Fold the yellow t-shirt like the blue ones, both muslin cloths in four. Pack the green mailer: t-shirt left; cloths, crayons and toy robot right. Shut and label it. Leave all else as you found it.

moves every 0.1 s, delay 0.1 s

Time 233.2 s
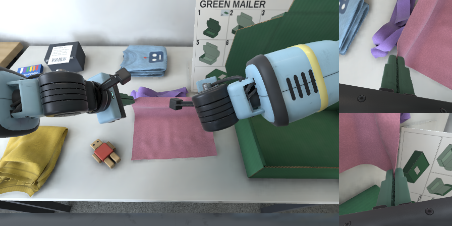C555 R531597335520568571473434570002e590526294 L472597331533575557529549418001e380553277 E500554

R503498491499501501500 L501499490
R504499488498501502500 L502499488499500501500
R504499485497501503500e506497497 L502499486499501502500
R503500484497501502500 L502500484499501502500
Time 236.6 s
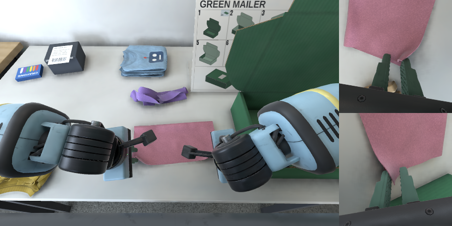C555 R536615298514589543488458590018e598537292 L476615294514595529510528404020e391560284 E500554

R500500489489501500500 L500502488489502502500
R500500486489502500500 L500501485489502502500e503495504
R500500485489502500500 L500500484489501502500
R499497486488502500500 L500498485489501502500
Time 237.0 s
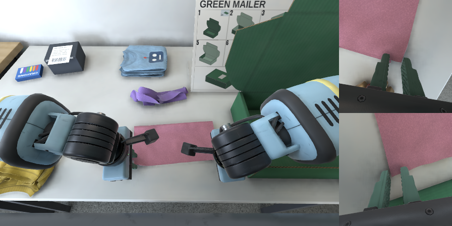C555 R535615293514594530490471595018e599537291 L475615289511598515507514401020e392559285 E500554

R498493488489502500507e501493499 L499494487490501502504
R497486491490501500500e502487499 L497487491493501502500
R497478496490501502511 L495479495497500502505
R498472503491501503500 L492472503499500503500
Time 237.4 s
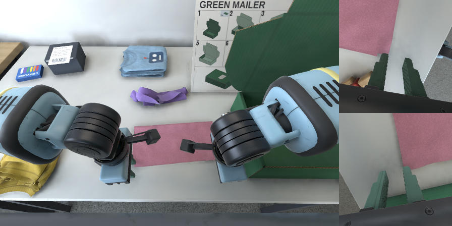C555 R535612288515598514492487599025e600534290 L475613284508600501506501400024e393557286 E500554

R500469509494501503500 L491469510
R500481507496501502500 L495480508
R500494502 L498494503499500501500
R500500500
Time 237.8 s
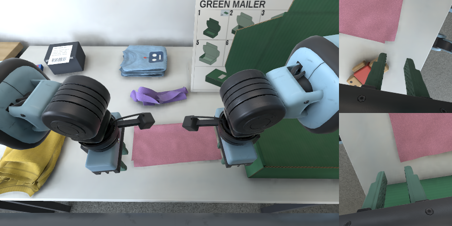C555 R534600290510599503494497600030e604529287 L472601286506600500506500400030e391550287 E500554

R500500500
L500500500
R496500501500502500500 L498498501
R493499502501505500500 L495496502501499500500
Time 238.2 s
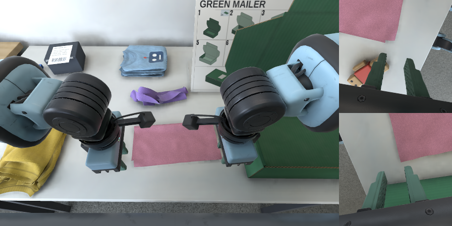C555 R534600290510599503494497600030e604529287 L472601286505600499506499400030e391550287 E500554

R490499503501508500500 L492495502501498500500
R487499504500510501500 L491494502500498500500
R484499504500512501500 L489492503500498500500
R482499504501513500500 L487491504500498500500
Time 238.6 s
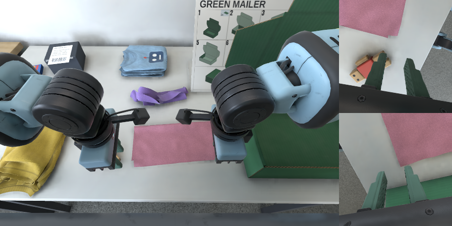C555 R530600291510599503505497600030e600529290 L469599287505600500508500400030e389549285 E500554

R481498505501514500500 L487491503500498500500
R480498505501514501500e482496507 L486491503500498500500
R481499505501514501500 L486491504500498500500
R481500505501514501500 L486491504500498500500
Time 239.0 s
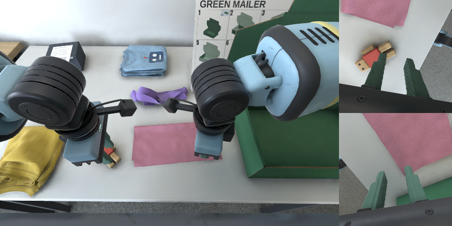C555 R521599294510600502528495596030e590528294 L462595289505600500511500401030e382546280 E500554

R481500505501514501500 L486492504500497500500
R481500505501514500500 L485493504500497500500
R481500505500515500500 L485493504500498500500
R480500505500515501500 L485493504500498500500
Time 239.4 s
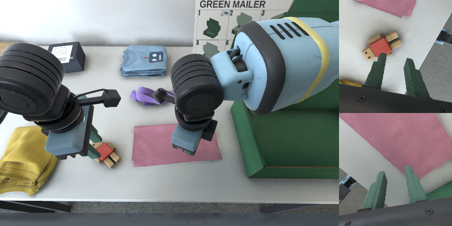C555 R512599296510600501548494587030e582529296 L456591291505600501515500401030e376544275 E500554

R481500505501514501500 L485493504500497500500
R481500504501514501500 L484494504500497501500
R481501504501514500500 L484494504500497501500
R481502505502514500500e480497502 L484494504500497501500
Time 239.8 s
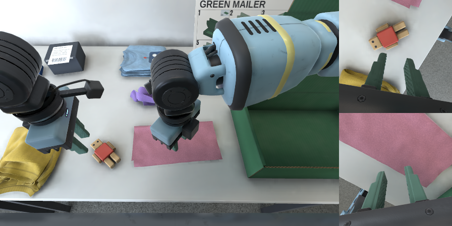C555 R504599298509600500566494574030e574530298 L449589292505600501519500402030e372543270 E500554

R481503505502514500500 L484494504499497501500
R481505505501514500500 L484495504499497501500
R481507504501514500500 L483496504500497501500
R481507505502515501500 L483494505500497501500
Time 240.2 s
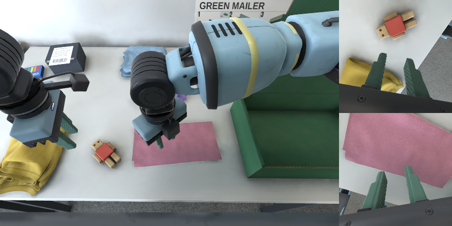C555 R496602300509600500581493559030e566532299 L442587295504600500523499403030e368542265 E500554

R481508504502515501500 L483494505500497501500
R482509504501514500500 L483495505500497501500
R482510504501514500500 L482496504500497501500
R481511504501514500500 L482496504500497501500
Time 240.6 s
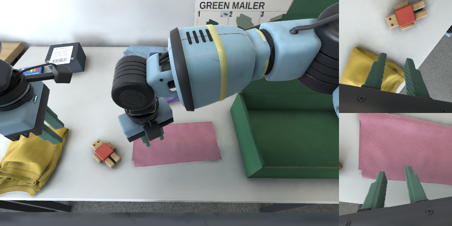C555 R487605302509600500592492539030e557535299 L435585297502600500528500404030e365541260 E500554

R481511504502514500500 L483496504500497501500
R482511504502513500500e481504498 L483496504500497501500
R484510504501512501500 L485497504500497501500
R487509503501510501503 L487498503500498501500
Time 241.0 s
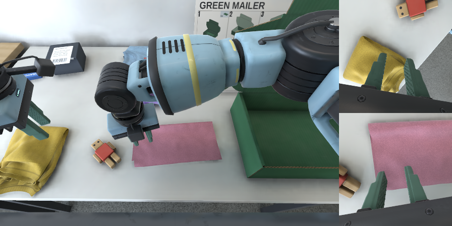C555 R480609303509600500597491521030e551537299 L428583298501600500532500405030e363540257 E500554

R490507502501508500500 L490498503500498501500
R492506501501506500500 L492499502
R496503501 L495499501
R499501501500501500500
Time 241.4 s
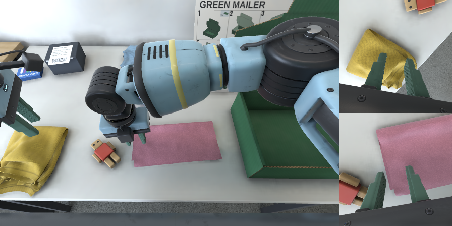C555 R476612304509600501599491509033e546539298 L423582299500600500534500406030e361540254 E500554

R500500500
hold
hold
hold
R500501500
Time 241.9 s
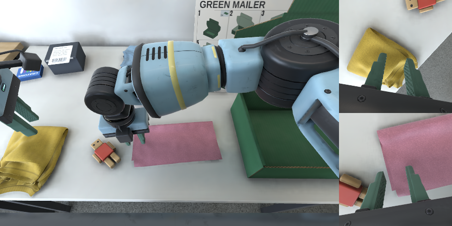C555 R475613304509600500599491508033e545539298 L423582300500600500534500406030e361540254 E500554

R500504501
R500506501
R499507501
R499508501
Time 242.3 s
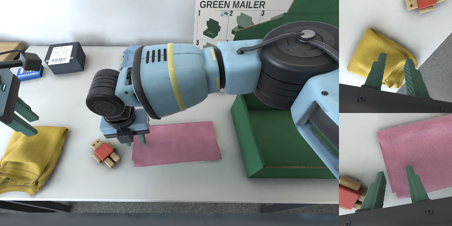C555 R475615305509600500599491508033e545540298 L423582300500600500534500406030e361540254 E500554

R500508500
R500506500
R500504501
R500502501
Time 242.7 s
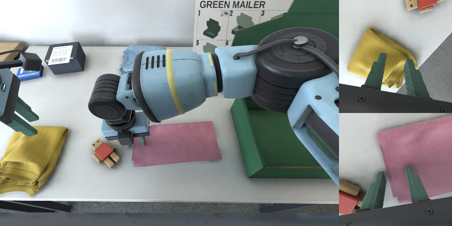C555 R475617305509600500599491508033e545542298 L423582300500600500534500406030e361540254 E500554

R500501500
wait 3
R500501500
R500502500
R500502500
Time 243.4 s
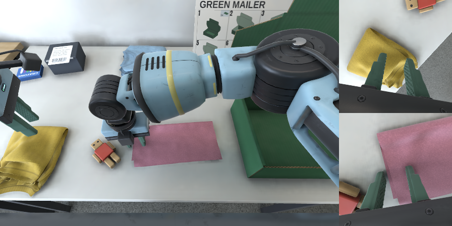C555 R475618305509600500599491508033e545542298 L423582300500600500534500406030e361540254 E500554

R500502500
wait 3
R501502500500500500495
hold
R502502500499500500489
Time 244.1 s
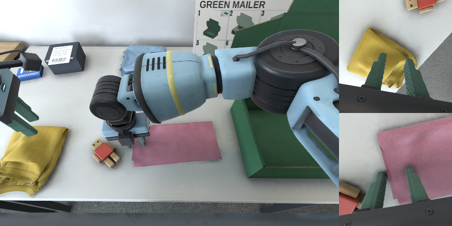C555 R475618305508600501599492508028e545543298 L423582300500600500534500406030e361540254 E500554

R503502500
R504502501500500500494
R504501501
R503502500500500499494
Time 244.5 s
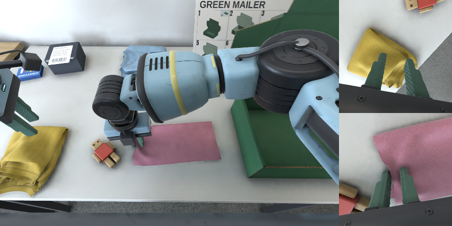C555 R476618305508600500599492508016e546543298 L423582300500600500534500406030e361540254 E500554

R503502500
R502502500500500500497
R503501500
R503502500500500500495
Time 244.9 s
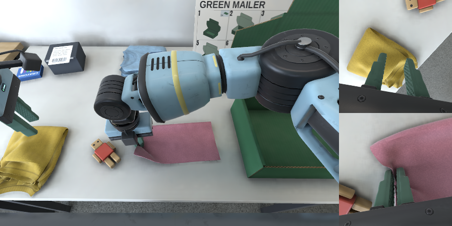C555 R477618305508600500599492508006e547542298 L423582300500600500534500406030e361540254 E500554

R503502501
hold
R502502500
hold
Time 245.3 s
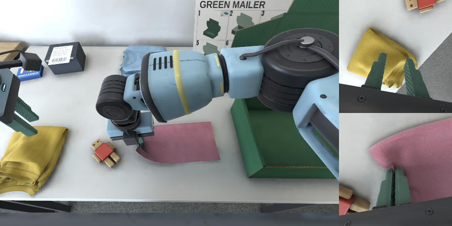C555 R478618305508600500599492508003e548542298 L423582300500600500534500406030e361540254 E500554

hold
hold
R499497501500501501500
R498493501
R498488500500500502500
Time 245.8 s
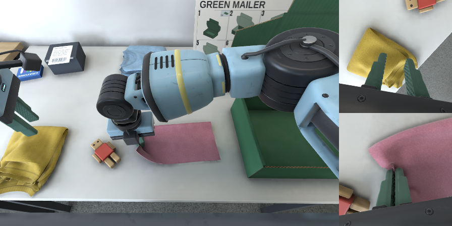C555 R478617305508600500599492507003e548542298 L423582300500600500534500406030e361540254 E500554

R497484500500500504500
R498480500499500505500
R499479500499500504500
R499479500500500504500
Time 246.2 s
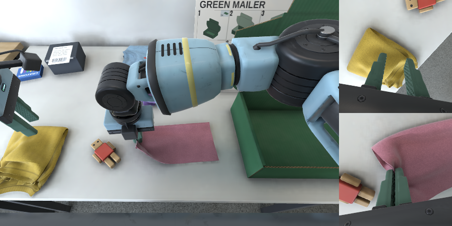C555 R477610305502600500600498507003e551539299 L423582300500600500534500406030e361540254 E500554

R500479500500500505500
R501480500499500505500
R502483500500500505500
R503487500500500504500e512490500
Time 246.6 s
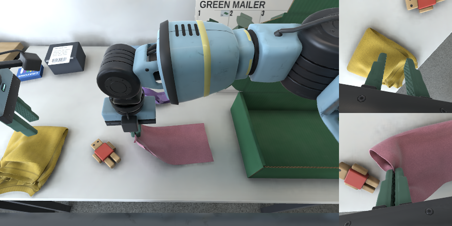C555 R477601305495600500600505507003e556536299 L423582300500600500534500406030e361540254 E500554

R502490500500501503500e509491500
R501494500e503499500 Le499498500
Re502501500
hold
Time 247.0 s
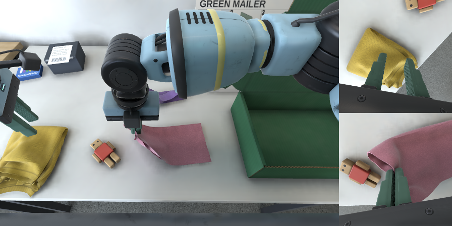C555 R478597305491600500599509507002e559533299 L423581299500600500534500406030e361539254 E500554

hold
L500501500
hold
hold
R504497500500500501500
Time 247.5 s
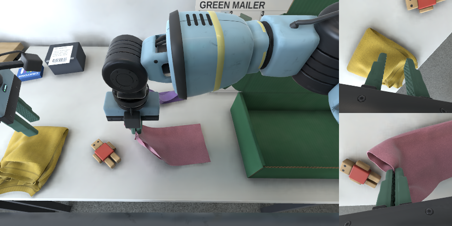C555 R478598305492600500599508506002e559534299 L423582300500600500534500406030e361539254 E500554

R509494500500499503500
R514492500500499504500
R517492500499500505500
R521493499499500506500
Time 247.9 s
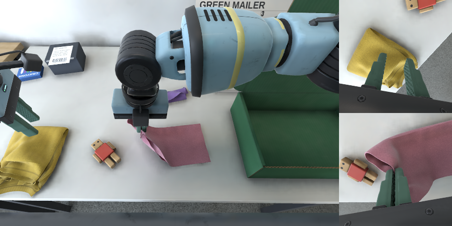C555 R483595306486599500599514507002e568533299 L423582300500600500534500406030e361539254 E500554

R525496499500499506500
R527500501500500506500
R528502501499500507500
R528504502499500507500e538506490
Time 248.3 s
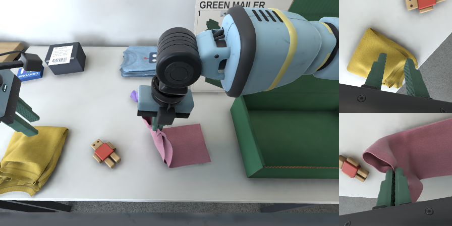C555 R495594306477597500597523508002e585536296 L423582300500600500534500406030e361539254 E500554

R527506502500500506500
R525510501500500505500
R524514501500500505500
R523517501500500504500
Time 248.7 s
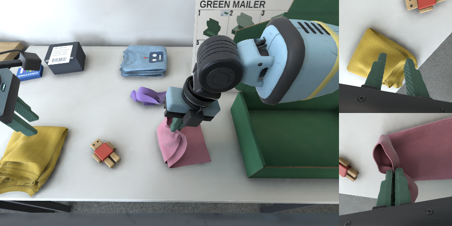C555 R506598306468595500595531508002e600539291 L423581300500600500534500406030e361539254 E500554

R521518501500500504500
R517518501499500503500
R513517501500500503500
R509514501
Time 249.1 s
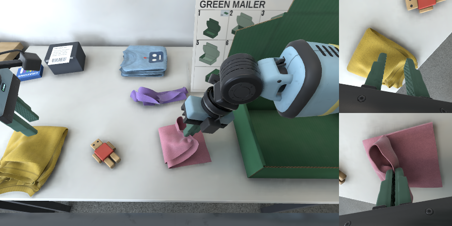C555 R514606307464593499593536508002e608545286 L423581300500600500534500406030e361539254 E500554

R507510500500500501500
R504506500
hold
hold
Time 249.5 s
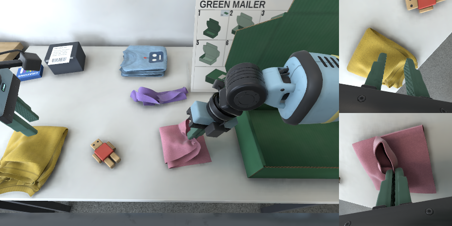C555 R516609307463593500593537508002e610547284 L423581300500600500534500406030e361539254 E500554

hold
R501501500500500501500
R503504500
R506507500500500501500
R507508500500500501500
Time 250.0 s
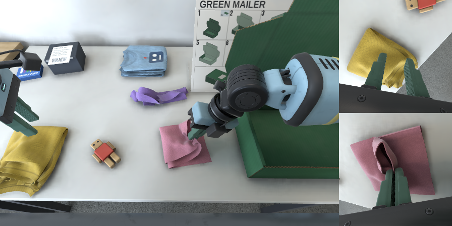C555 R517610307462593500592538508002e611548284 L423581300500600500534500406030e361539254 E500554

R508509501e507502495
R508509501500501501500e507501495
R506508501
R504506500
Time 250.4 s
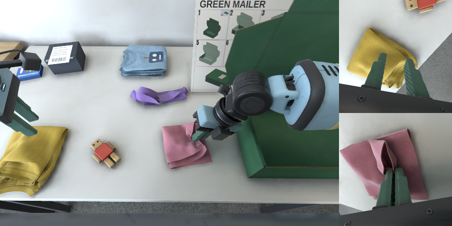C555 R521614307461592500592539507002e614549281 L423581299500600500534500406030e361539254 E500554

R502503501
hold
R500500500
hold
R500500500500499500510
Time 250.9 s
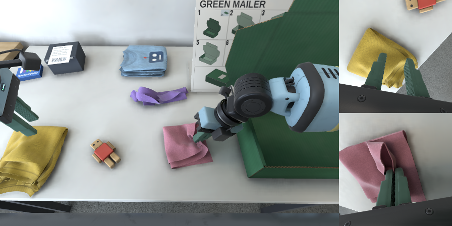C555 R521615307461592500592539507002e614549281 L423581299500600500534500406030e361539254 E500554

R501500500500499500506
R501500500500500500512
hold
R501500500500500500510
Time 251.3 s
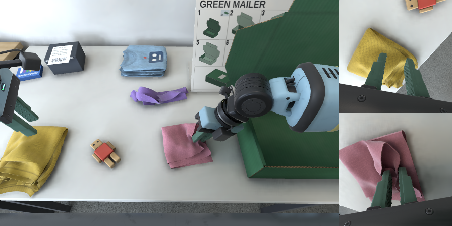C555 R521615307461592500592539507017e614549281 L423581299500600500534500406030e361539254 E500554

hold
R501500499
hold
hold
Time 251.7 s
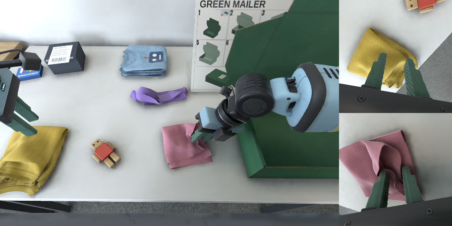C555 R522615307461592500592539507022e615549280 L423581299500600500534500406030e361539254 E500554

hold
R502500501500500498500
R504500501501500495500
R506499501501500492500
R508499501500500490500
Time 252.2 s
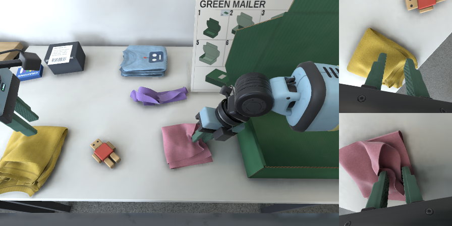C555 R523615307464593500593536508022e614549281 L423581299500600500534500406030e361539254 E500554

R511500502500500488500
R512500502500500486500
R514499501500500486500
R514498501500500486500
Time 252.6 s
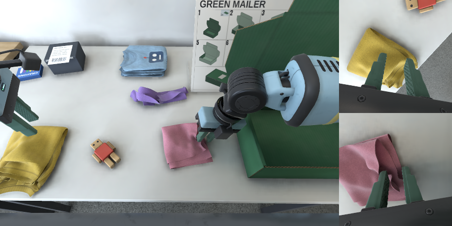C555 R527615308481598500598519508022e610545284 L423581299500600500534500406030e361539254 E500554

R512496501500500488500e490488507
R509493500500500492500e494488504
R506487500500500495500e499490501
R504483499e502489499
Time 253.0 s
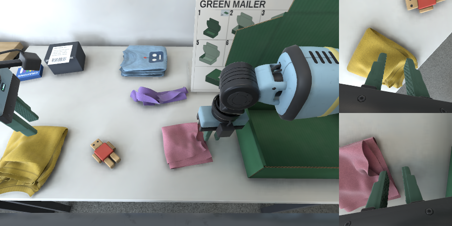C555 R533612308499600500600501507022e606540287 L423581300500600500534500406030e361539254 E500554

R502481499
R501482499
R500483498
R500484497
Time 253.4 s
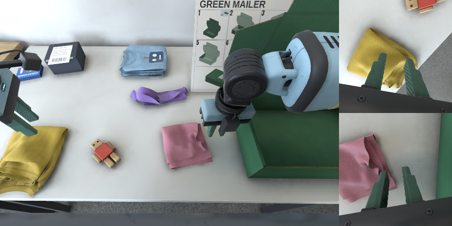C555 R533605307500600500600500508022e607536286 L423581300500600500534500406030e361539254 E500554

R500486496
R500488496
R500490497
R500493498
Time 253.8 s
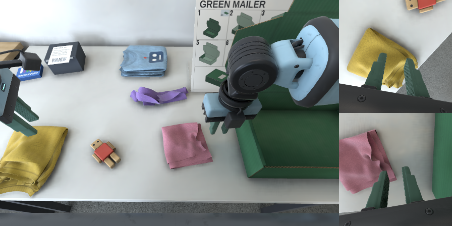C555 R533598306500600500600500508022e608533286 L423581300500600500534500406030e361539254 E500554

hold
R500499499
hold
hold
hold
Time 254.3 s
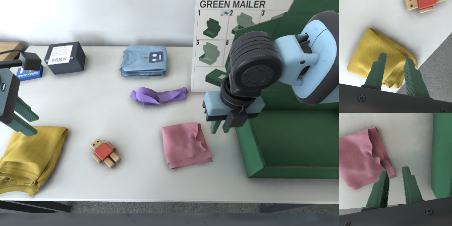C555 R533597305499600500600501508022e608532285 L423581300500600500534500406030e361539254 E500554

B502504500
B505510501
B508518501
R498500501500500499500 B510524502
R498500501 B512529502
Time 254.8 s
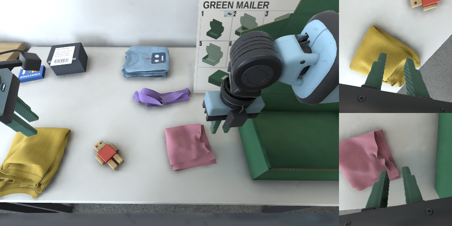C555 R533597305499600500600501508022e606532286 L423581299500600500534500406030e359539254 E500554

B514531502
B515533502
B515533502
B514531502
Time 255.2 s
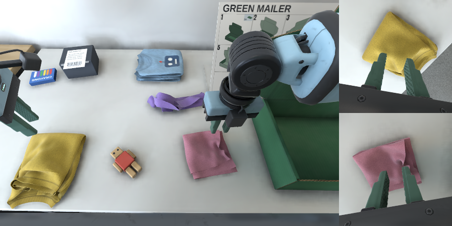C555 R533597305500600500600500508022e608532286 L423581300500600500534500406030e361539254 E500554

B512527502
B510522501
B507517501
B504510501
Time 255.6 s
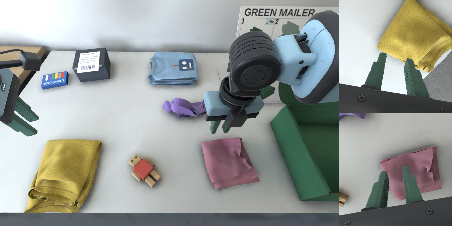C555 R533597305500600500600500508022e607532286 L423581300500600500534500406030e361539254 E500554

hold
hold
hold
hold
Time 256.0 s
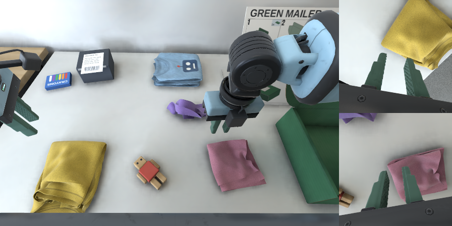C555 R533597305500600500600500508022e608532286 L423581300500600500534500406030e361539254 E500554

hold
hold
hold
R500500501501498500500 L504500502500498500500
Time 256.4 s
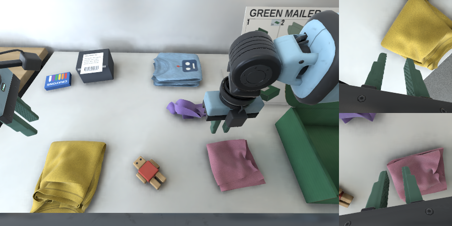C555 R533597305500600500600500508022e608532286 L423581300500600500534500406030e361539254 E500554

R500500502502495499500 L508501505500497500500
R500500502504493498500 L512502508500496499500
R500501503505492498500 L515503510500494499500
R500501503505490498500 L517503512499492499500
